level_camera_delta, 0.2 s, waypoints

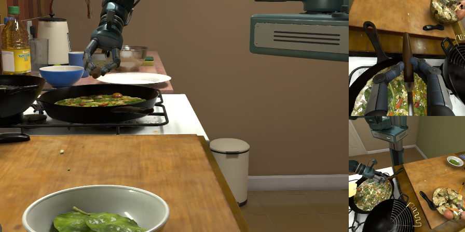R -175 159 1173, -13 67 -73, -97 -25 -6, 8, tips 0 -10 122, 10 11 123, -10 13 123. Camera 1212, 0 22 97, 100 -1 0

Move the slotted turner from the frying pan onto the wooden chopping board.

R508495444500500500492t500522487i500481491m500480490
